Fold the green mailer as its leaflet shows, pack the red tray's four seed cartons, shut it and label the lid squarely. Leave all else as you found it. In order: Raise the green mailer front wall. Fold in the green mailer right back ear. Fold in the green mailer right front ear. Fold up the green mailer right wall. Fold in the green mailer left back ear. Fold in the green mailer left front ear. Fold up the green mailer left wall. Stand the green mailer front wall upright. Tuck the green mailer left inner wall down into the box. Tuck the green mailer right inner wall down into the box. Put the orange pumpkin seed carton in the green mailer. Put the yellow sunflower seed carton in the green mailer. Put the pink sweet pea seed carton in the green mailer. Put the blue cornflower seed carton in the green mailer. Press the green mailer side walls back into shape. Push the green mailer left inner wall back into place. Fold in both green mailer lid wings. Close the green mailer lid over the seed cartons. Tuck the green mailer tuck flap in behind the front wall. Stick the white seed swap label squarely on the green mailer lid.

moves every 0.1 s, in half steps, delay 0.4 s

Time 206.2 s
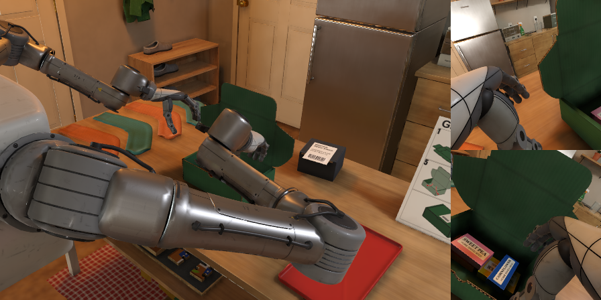C530 R514647480495597525557482580085t510500634i525601635m507601635r489602631e540614370 L470647542542589483425523437075t511495634i525404636m506403635r488402632e346579524

L503502497
hold
hold
hold
hold
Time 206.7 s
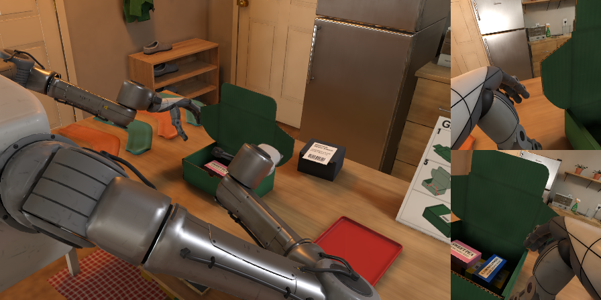C530 R521648472490589545557468576084t510501634i525601635m507602635r489602631e539621346 L476651542553584490443526422075t511495634i525404636m506403635r488402632e348598522

L497496497
hold
L499498497
hold
hold
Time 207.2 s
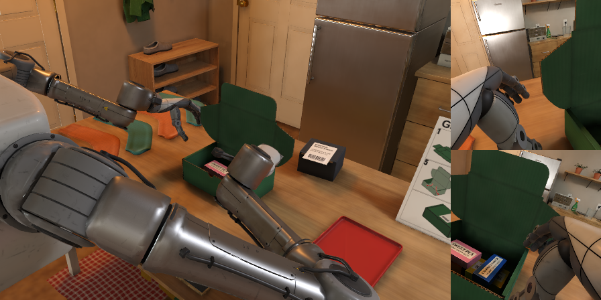C530 R521648472490589545557468576084t511501634i525601635m507602635r489602631e539621345 L476651542553584490443527422075t511495634i525404636m506403635r488402632e348598521

R502520507t500503500i500498500m500498500r500498500 L514502490507506504500
R506536515t501506500i500494500m500495500r500494500 L532508481514510509500
R505530510t501509500i500491500m500492500r500491500 L542510476518512510500
Rt501506500i500494500m500490500r500495500 L539508478518512510500
Rt501506500i500494500m500495500r500495500 L522502484511508506500
R497500497t501504500i500495500m500495500r500495500
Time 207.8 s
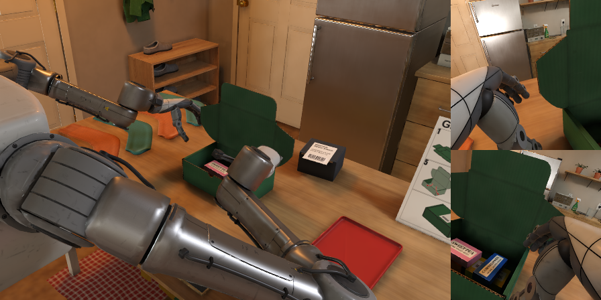C530 R521651473490589545557468576082t511502634i525600635m507601635r489601631e538622346 L478652541551586491440528425075t511495634i525404636m506403635r488402632e349598522

R496512501t500505500i500497500m500500499
R495526502t501511500i500494500m500497500 L497498497
R497530503t501517499i500491500m500495500 L487498483
R497522501t500498500i500501500m500498500 L474498466
R497514497t499492500i500503500 L466498457
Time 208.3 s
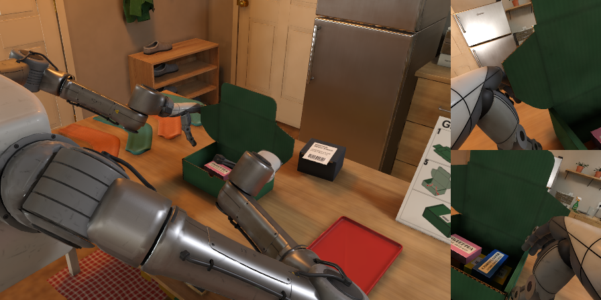C530 R522654474490589545557468576062t512512634i525589635m507590635r489591631e537625347 L484654538546589496434531432075t511495634i525404636m506403635r488402632e357598523

Rt498488500i499503500m500502500 L469500455
Rt499494500i499501500 L476502454e482502498
R501506503497500501500t500499500 L483502452i499499499
Rt500501500 L492500451
Rt500502501i499499501 L502504450
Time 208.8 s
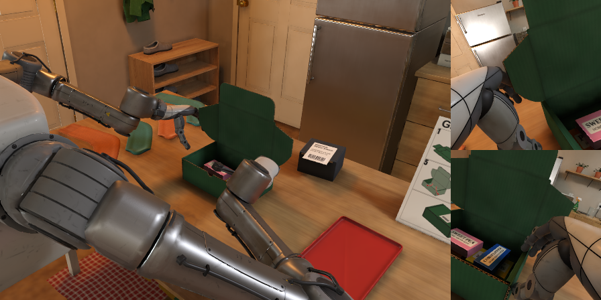C530 R521658474490588546557467575055t513517634i525588635m507588635r489589631e535629346 L479653532546589496434531432075t511495634i525404636m506403635r488402632e353599522

Rt500503501m500502501 L511514457
Ri498499501 L513524469i502504501
L511526481i502505501
Rt500504500i499497500m500499500 L504524493i502504501
Rt500510499i499493499m501496499 Lt500498500i501503501m500502501
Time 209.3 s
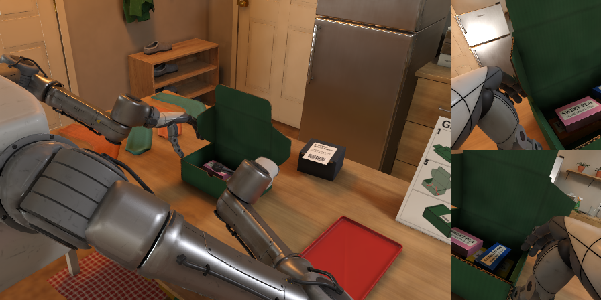C530 R521659475490588546556467576062t512511634i526590635m506588635r489589631e535629347 L476655519546589497434531431077t511495634i523400634m506403635r488402632e350602521

Rt501516498i499490499m501494499 L501514498t500492500i500504500m500504501
Rt501515498i499490499m500496499 Lt500486500i500507500m499507501
R500504500t500509499i498493500m500499500 Lt500486500
R503500499t500508499i498490499m500496500r500490500 Lt500493499i500502500m499505501
R515480486496500505500t501514498i498487499m500494500 Lt499498499i500499500m499504501
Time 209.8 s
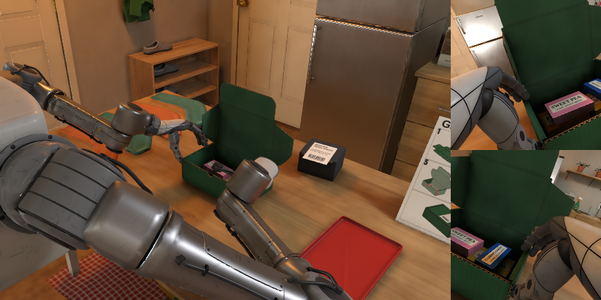C530 R521659475490588546556467576057t513515634i526590635m506587635r489589631e535629347 L477658516547588497435533432075t511495634i525406636m507401634r488402632e352607520

R534460474495500509500t501514498i498486499r500491500e532438475 L503512497t499501500i500498500
R562456460490498516500t500513498i498488499m500494500r500494500 Lt499504500i498499500m500501501
R584462459487494519500t500509498i499492499m500494499r500494500 Lt499505500i498499500
R593474488489496509500t498492502i500502501m500500501r500499500 Lt499505500i498499500m500499500
R589484524496502494500t498492503i501501502m500499501r500498500
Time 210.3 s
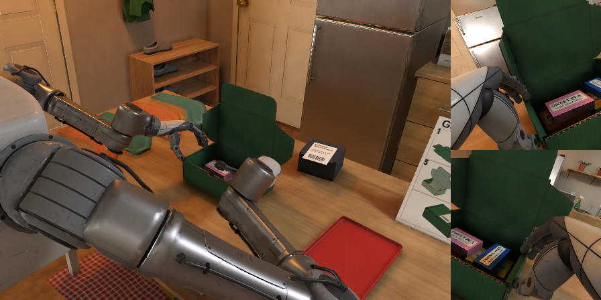C530 R523657473488589544556469577036t515528633i525580635m506580635r489581631e536627346 L478659516547588497434533432063t513486634i527406636m506405635r488402632e352608520

R578494556500506483500t499495502i501502501m500501501 Lt499503500i499499500
R563502575502508477500t500508498i500495499m500497499e498518573
R529504582503506480500t500501500i500498500m500499500
R499502565503504486500t499497500i500501500m500499500 Lt500502500
R489500532t499494501
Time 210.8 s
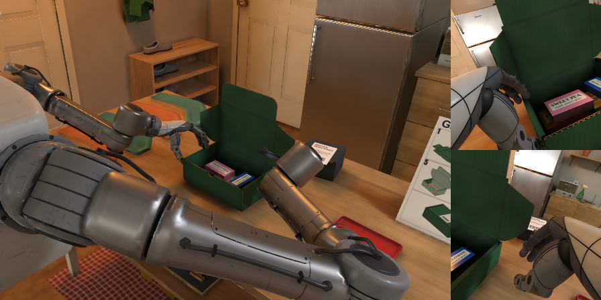C530 R545650471483591538557478579031t515528634i525575636m506576635r489575631e544607342 L478659516547588497434532432070t512491634i526405635m506404635r488402632e352607519

Ri500501500 Lm501499500
hold
R501498498500500500500 L501498498500500500500
hold
R498498499
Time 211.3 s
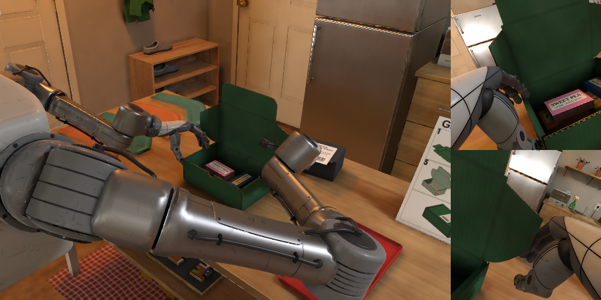C530 R550651486495592539556470577030t515528634i525574635m506574635r489574631e543611357 L478659516547588496434532432073t511493634i527404635m506404635r488402632e352607520

hold
hold
R473500512 L498500499
R449502520501500498500
R444500502
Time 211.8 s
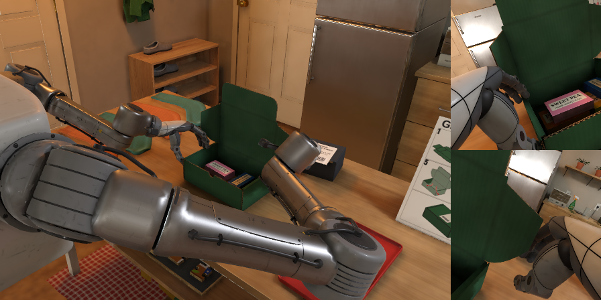C530 R550651486495592539556470577030t515528634i525574635m506574635r489574631e543611357 L478659516547588496434532432073t511494634i526404635m506404635r488402632e352608519

R452500475501500498500 Lt500501499i499500500
R456502462 Li499500500
R455502463 Lt500501500
R450502472e498508489 Li499500500
R448502484
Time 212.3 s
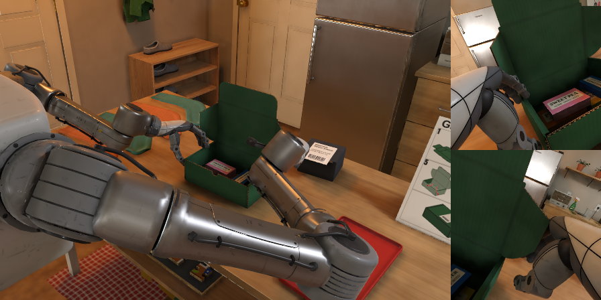C530 R542651487495592540557470577030t515528634i525574635m506574635r489574631e541615359 L478659516547588497434532432074t511494634i526404635m505404635r488402632e352608519

R458500500 Lm501499500
R478500509 Li498500500
R517498506i501497499
R554494497
R575482498505498504500i501499500
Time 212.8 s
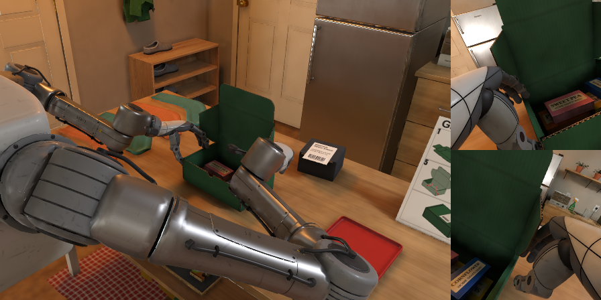C530 R531652480496592540557469576031t515528634i524576636m506574635r489574631e540618354 L478659516547588496434532432075t511495634i526404635m506404635r488402632e352607520

R575470505512494508500
R561454519519490513500i500501500 Lm501499501
R547440529525488515500e509472503
R540434537530488519500i499501500e509474511 Li498500501
R537438534528488518500 Lm501498500
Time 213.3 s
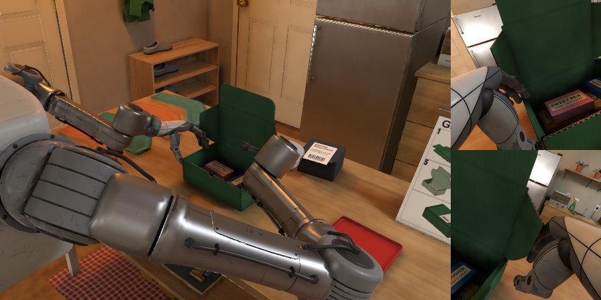C530 R541649482494591542556469577030t515528634i525573635m506574635r489574631e541616353 L478659516547588496434532432075t511495634i525403635m506404635r488402632e352607520

R523460520519494511500
hold
R498498499502500501500
hold
Li498501499
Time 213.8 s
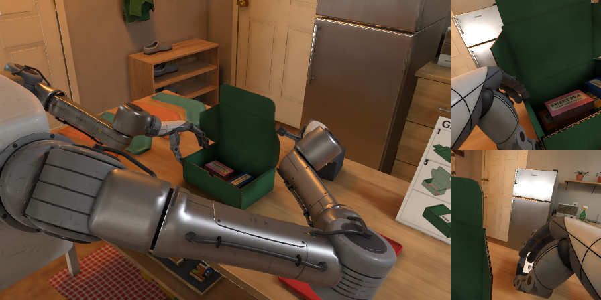C530 R552634490476578558553460575030t515528634i525574635m506574635r489574631e544608353 L478659516547588497434532432075t511495634i525403636m506403636r488402632e352607519

hold
Lm502499499
hold
Lt500500499i498502500
hold
hold
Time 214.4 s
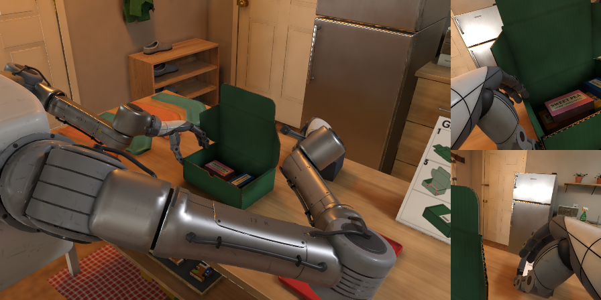C530 R552634491475576560553459574030t515528634i525574635m506574635r489574631e544608354 L478659516547588497434532432075t511495634i525403635m506403636r488402632e352607519

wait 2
R485514459497502497500t499496500i500504500m500504500r500504500 Lt500500501m501500501
R471530418491506495500t499492500i500508500m500508500r500508500
R460540402487508494500t498489500i500511500m500510500r500511500 Li498502501
R451542409487506494500t498489500i500511500m500511500r500511500
R435546425486506493500 Li498503500
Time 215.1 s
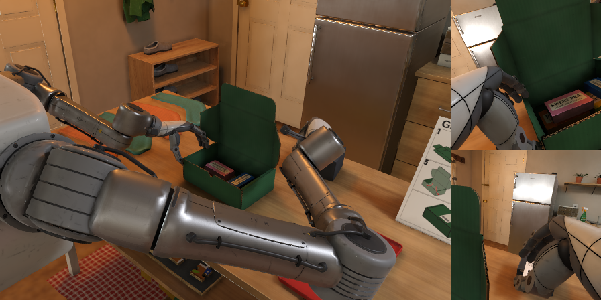C530 R552634491475576560553459574030t515528634i525574635m506574635r489574631e544608354 L478659516547588497434532432076t511495633i525403635m507403635r488402632e352608519

R422546444486508493500e481532468 Li498503500
R419540478487508494500
R421534509489506496500
R429528533491504497500
R441524541493502496500
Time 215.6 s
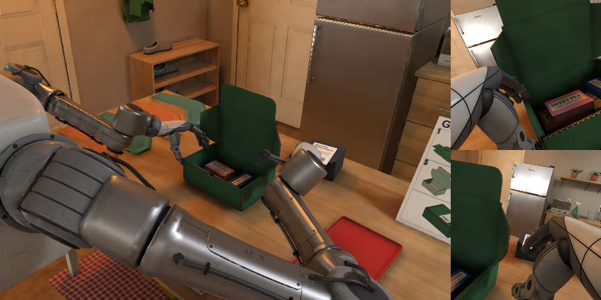C530 R541644469483583553556463575057t513515634i525587635m506588635r489588631e540615335 L478659516547588497434532432075t511495634i525403636m507403636r488402632e352607519

R463526534
R482530521498500499500 Lm501499500
R495528509e494512513
R497524501e494508504 L497498497i498503500
R496520499 L487482495500502500500
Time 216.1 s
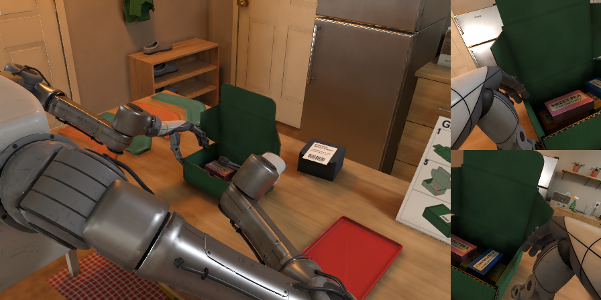C530 R523653472490588546558467574059t512513634i525588635m506589635r489589631e535627343 L478659516547588497434533432075t511495634i525403636m507403636r488402632e352608519

L473466499
Rm499498502 L456466517500502500500i500501500m501500499
L449478537i501498500
L467490558i502498500m499501500e468468502
Rm498497502 L495496570i501498500e496476505
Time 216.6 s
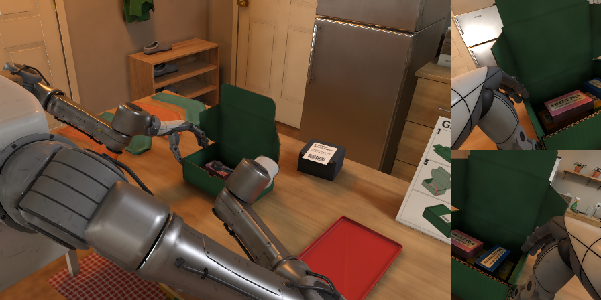C530 R521658474491588547558466574060t512513634i525588635m507590634r489589631e533631346 L477658515547588496434532433075t511495634i524405636m507403636r488402632e351607520

Rm498496502 L527498562e525486508
L547500542
L546500507
R498516499m499496502 L532498475
Rm499497503 L511498457
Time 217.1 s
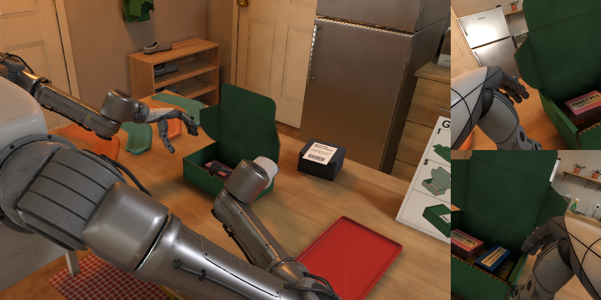C530 R521658474492588547558465574060t512513634i525588635m507591634r489589631e533631346 L469653526547588496433532433075t511495634i525404636m507403635r488402632e342599520

L497500454
L497502454
Rm498496502 L506506458
L514516467e522514499
L514524477i501502500e520516498
